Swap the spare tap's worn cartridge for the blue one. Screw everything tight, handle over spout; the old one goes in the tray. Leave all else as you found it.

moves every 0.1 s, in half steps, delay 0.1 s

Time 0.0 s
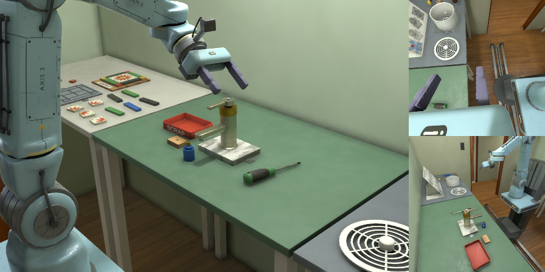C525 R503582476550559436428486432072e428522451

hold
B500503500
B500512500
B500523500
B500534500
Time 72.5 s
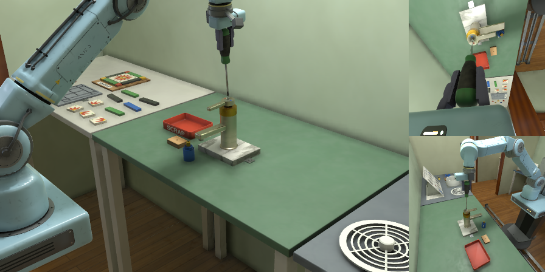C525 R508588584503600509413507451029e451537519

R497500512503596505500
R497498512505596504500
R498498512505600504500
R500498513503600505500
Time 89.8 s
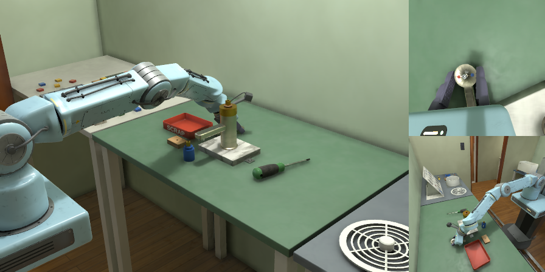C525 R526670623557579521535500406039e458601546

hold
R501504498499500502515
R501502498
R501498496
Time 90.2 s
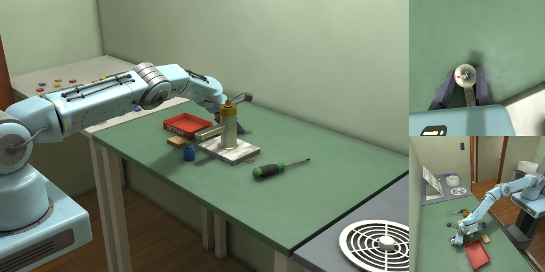C525 R526671622556580521535500406047e458601546

R502496494
hold
hold
hold
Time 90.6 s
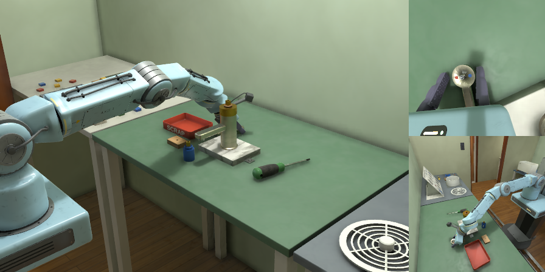C525 R526670622556580521535500406054e459600545

R498494499
R494486498502502501500
R491468495505508504500
R488452492512518508510
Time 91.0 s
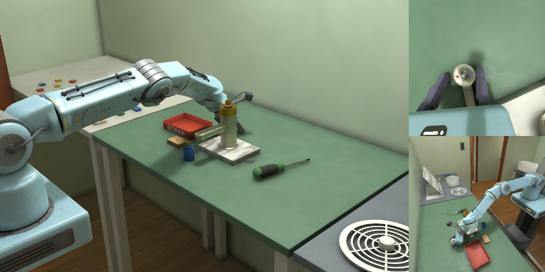C525 R525668621556580521533501406054e460595544

R484436489525540516500
R484426485536564525500
R484424483545580532500
R485426481547588533500e505444476
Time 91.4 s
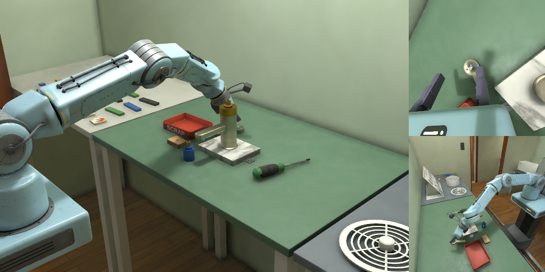C525 R522653619552583519495525403064e460580541

R485426481546594535500
R488424478546598535500
R488424478545600532500
R488424478541600531500
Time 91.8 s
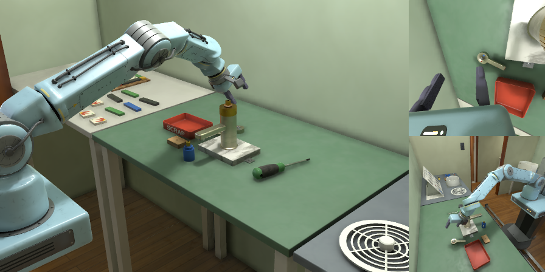C525 R519637614544589516428545447064e460568536

R490426476539600530500
R491424474537604530500
R492428472531602528500
R492426471531606528500e492466485
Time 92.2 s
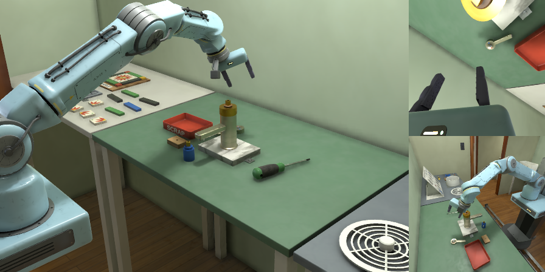C525 R516620609535593513409531526064e457558533

R493428467527606527500e495472482
R497430462526606526500
R500438458522608523500
R504450451520608523500
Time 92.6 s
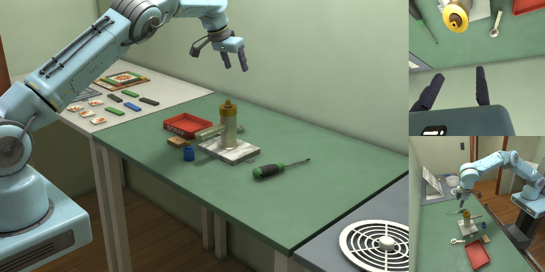C525 R515604601525596509456503590064e456551529

R509476450518608522500
R515506450515608521500
R518538460511608520500
R517558472509606519500
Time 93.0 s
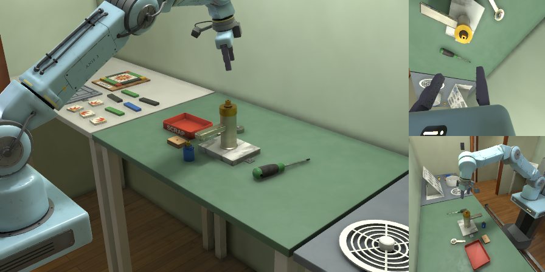C525 R517601590516599506537489592064e457549525

R513570485508606517500e523536507
R509574492504606516500
R507574496502602515500
R506568502500594513500
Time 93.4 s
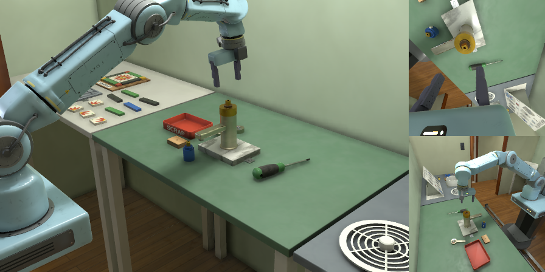C525 R519617587506600501593494536064e461558528

R504550501500572508500
R502534501498546506500
R500516500499522502500
hold
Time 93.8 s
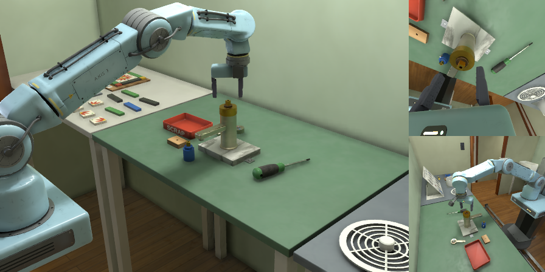C525 R520627587500600499599500489064e462564531

hold
hold
hold
R500506500
R500516500
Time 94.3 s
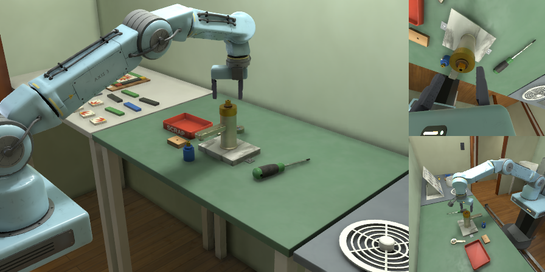C525 R520627587500600500599500488064e462564531

R499530502
R498538501502500501500
R496540501
R496534501
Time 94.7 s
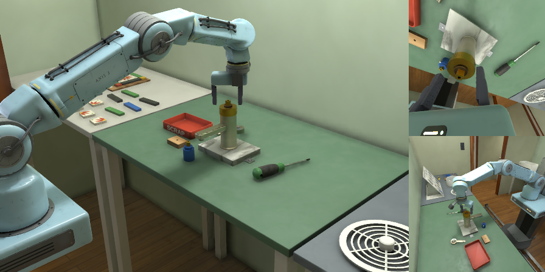C525 R520634588500600500599500488064e463566531

R498524501
R498512501
hold
hold
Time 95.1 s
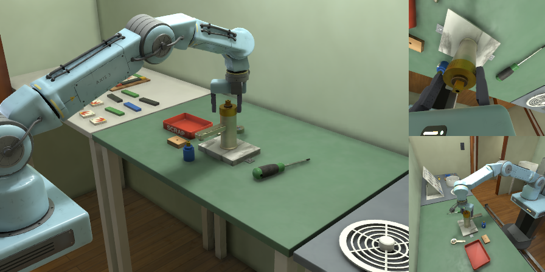C525 R519638588500600501599500488064e463567531

R500500500
R500500500500500500460
R500500500500500500460
R500500500500500500460
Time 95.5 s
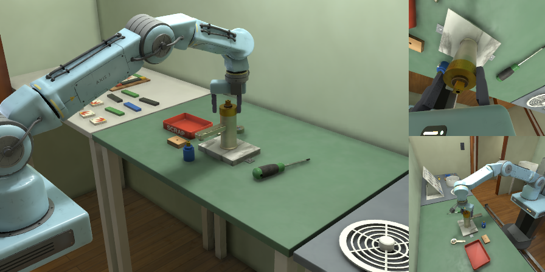C525 R519638588500600501599500488053e463567531

R500500500500500500460
R500500500500500500490
R502500501500500500490
R502500501500500500490
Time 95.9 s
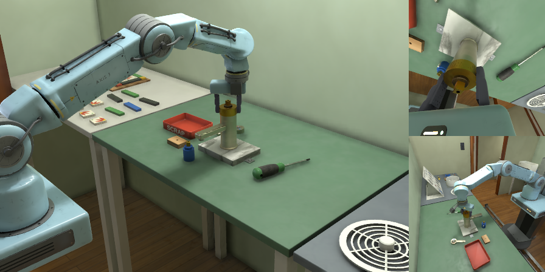C525 R519638588500600501599500488052e463567531

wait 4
R501500504500480500500
R502500509500458500500
R498500514500432500500
R496500520500412500500e505524504
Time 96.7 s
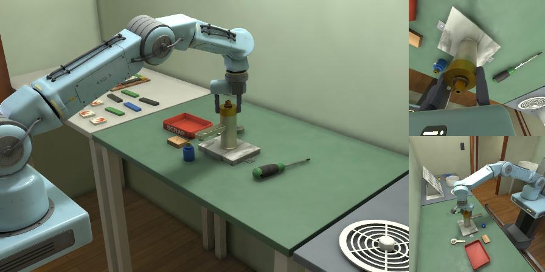C525 R519638589500600500599500510052e464569532

R490500518500404500500e506518502
R489500517501396498500e501508502
R483500516501396498500e499502502
R480500511501392498500
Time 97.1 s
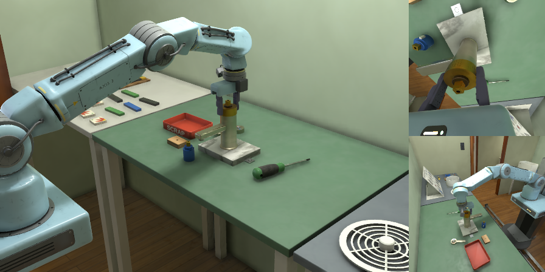C525 R516638594499600500565500576052e464572533

R479500508502390499500
R476500503502386499500
R476500497502386499500
R478500491502386501500
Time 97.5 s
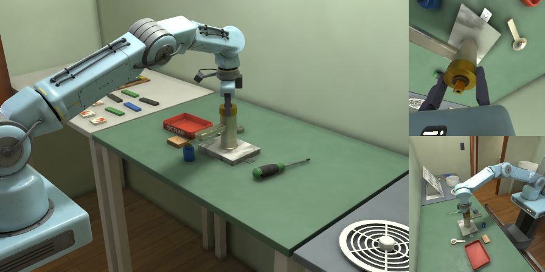C525 R511638595500600500487500599052e464568531

R479500487502388501500e514478469
R482500482502386501500e517478463
R487500480502390501500e517480465
R492500477502390501500e517484465
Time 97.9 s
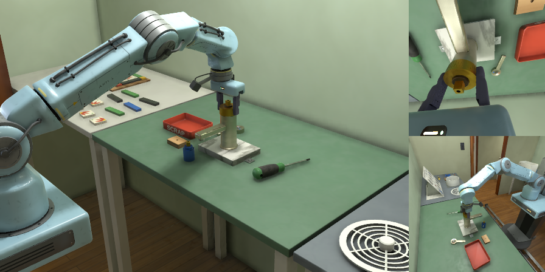C525 R507638592500600500416500555052e467564524

R497500476502390501500e516488467
R501500477502394501500e521496465
R506498479502400501500e522502467
R510498480500402500500e519504472
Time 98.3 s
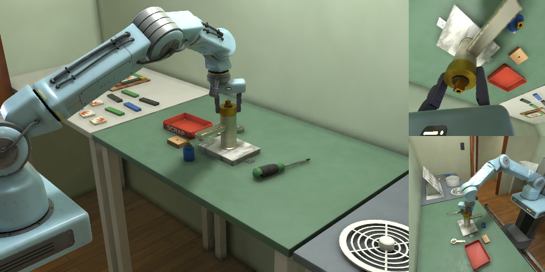C525 R506638587500600500403500477052e471562517

R513498483500404500500
R517498486500406500500
R518498489502406501500
R519500491502408501500
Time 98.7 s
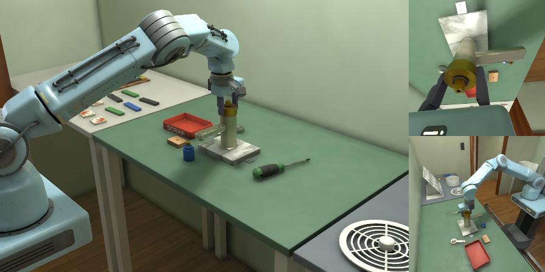C525 R509638583500600500443500418052e474564513

R520500496502410499500
R521500498502410499500e515524492
R518500501502422499500e517530491
R516500503502436499500e512524495
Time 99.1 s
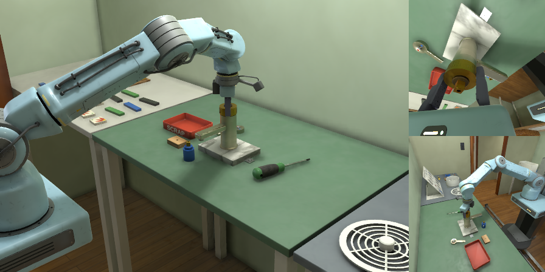C525 R513638582500600499508499400052e476568512

R510500501502460501500
R504500501502484501500
R502500501
hold
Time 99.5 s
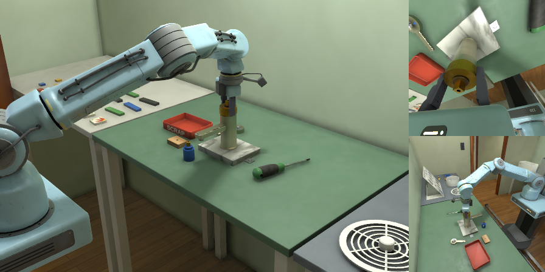C525 R514638582500600499532500405052e476570513

hold
R502500499502500501512
hold
hold
R498500501
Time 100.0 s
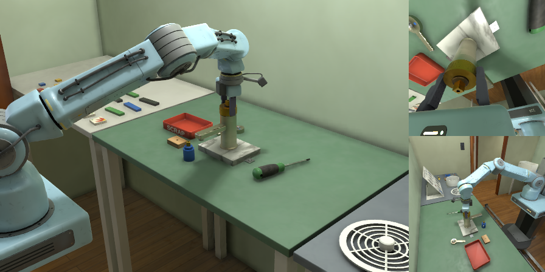C525 R515638582500600500532500405064e477570512

R498500499
R501500496
R498500493500514500500
R492500493500538500500
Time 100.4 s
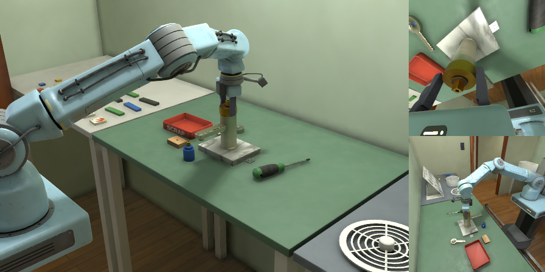C525 R515638582500600500531500405064e477569511

R485500495500562500500
R478500498500582500500e478458510
R474500503499592502500e460444530
R472498508499596502500e450446543
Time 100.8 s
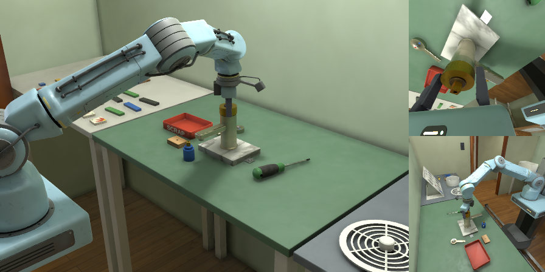C525 R511638581500600500480500402064e472561514

R478500512500596500500e458464537
R480498517500598500500
R482500520500598500500
R487500523498600499500
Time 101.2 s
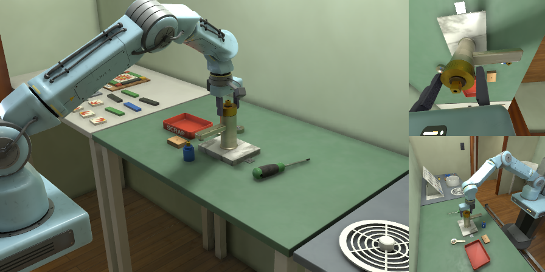C525 R506638584500600501414500449064e465556521

R490500526499604502500
R496500528499606502500
R502500530499610502500
R508500529500608500500
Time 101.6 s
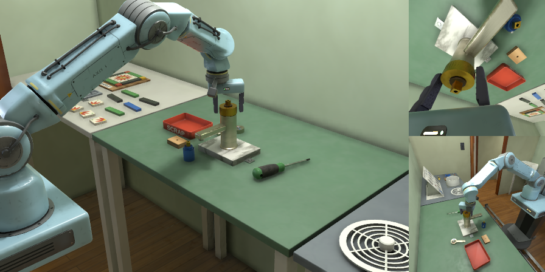C525 R505638590500600500401499517064e460558529

R515502525498610499500
R520502523498608501500
R521502519499608502500
R528500512500610500500
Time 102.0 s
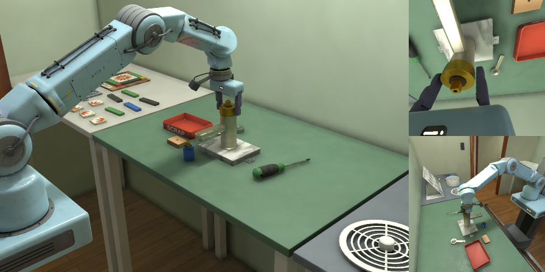C525 R508638595500600500447500585064e458565536

R529500507500610500500
R529502500500608500500e508532509
R529500494500612500500
R529500486499610502500
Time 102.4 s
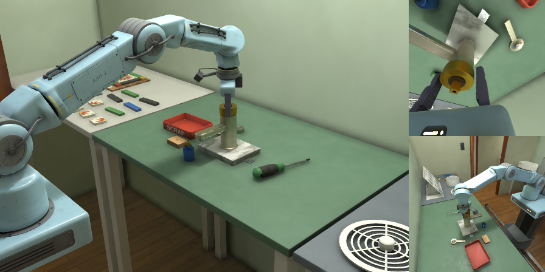C525 R515638596500600500538500592064e459572539

R526500483499608502500
R521502479500610500500
R514500475500608500500
R507498475500594500500
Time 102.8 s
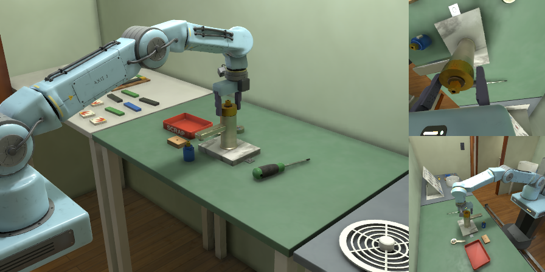C525 R519638592500600500590500543064e459572539

R502500480500572500500
R495500488500550500500
R493500494500522500500
R496500499500506500460
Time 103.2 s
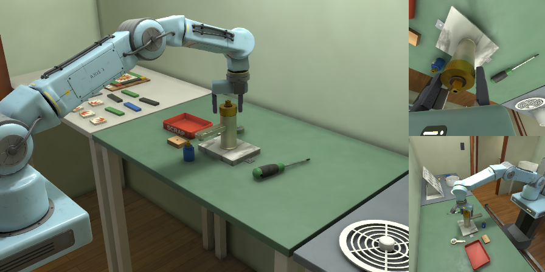C525 R519638588500600501600500496064e457568539

R498500499500500500460
R498500499500500500460
R500500500500500500460
R502500501500500500490
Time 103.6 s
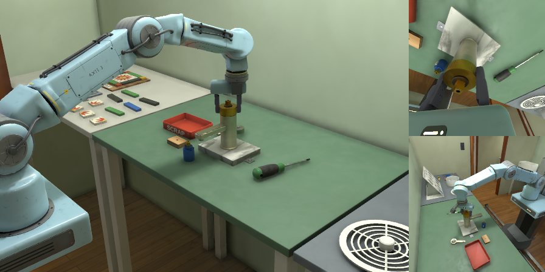C525 R519638588500600501600500495052e457567539

R502500501500498500490
R501500502500488500490
R502500507500472500500
R498500512500446500500
